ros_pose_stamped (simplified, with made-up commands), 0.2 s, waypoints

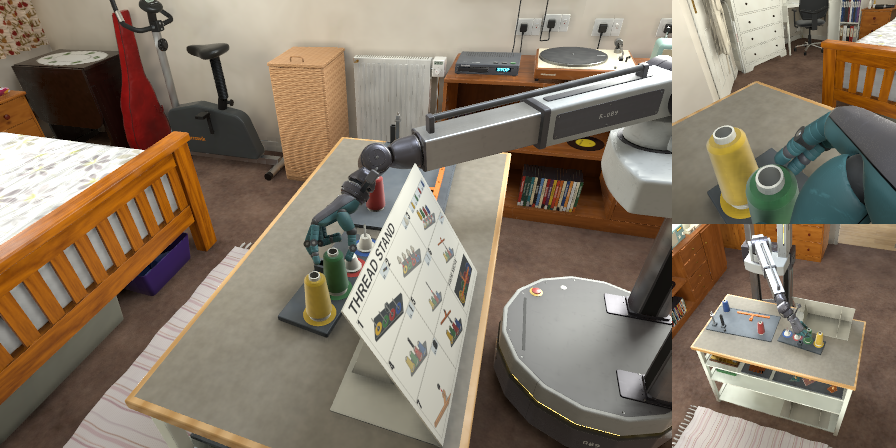R 707 562 105, -27 62 -74, 92 39 -1, 52, tips 15 14 122, 24 81 123, 7 81 123, -8 31 78, -18 32 69. Base. Camera 415 1202 703, 32 -74 -59, -94 -34 -8
pose: {position: {x: 0.7066, y: 0.5621, z: 0.1053}, orientation: {x: -0.517, y: -0.776, z: -0.197, w: 0.304}}
gripper: {position: 0.0524}
thumb: {thumb_x: 0.0152, thumb_y: 0.0140, thumb_z: 0.1220}
index: {index_x: 0.0237, index_y: 0.0814, index_z: 0.1230}
middle: {middle_x: 0.0068, middle_y: 0.0814, middle_z: 0.1233}
ring: {ring_x: -0.0085, ring_y: 0.0312, ring_z: 0.0777}
little: {little_x: -0.0177, little_y: 0.0320, little_z: 0.0693}
base: {forward: 0.0000, left: 0.0000, turn_left: 0.000}

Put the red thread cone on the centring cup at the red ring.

pose: {position: {x: 0.7125, y: 0.5476, z: 0.1218}, orientation: {x: -0.517, y: -0.776, z: -0.196, w: 0.304}}
gripper: {position: 0.0545}
thumb: {thumb_x: 0.0152, thumb_y: 0.0120, thumb_z: 0.1221}
index: {index_x: 0.0237, index_y: 0.0834, index_z: 0.1230}
middle: {middle_x: 0.0068, middle_y: 0.0834, middle_z: 0.1233}
ring: {ring_x: -0.0085, ring_y: 0.0315, ring_z: 0.0776}
little: {little_x: -0.0176, little_y: 0.0323, little_z: 0.0710}
base: {forward: 0.0000, left: -0.0001, turn_left: 0.000}
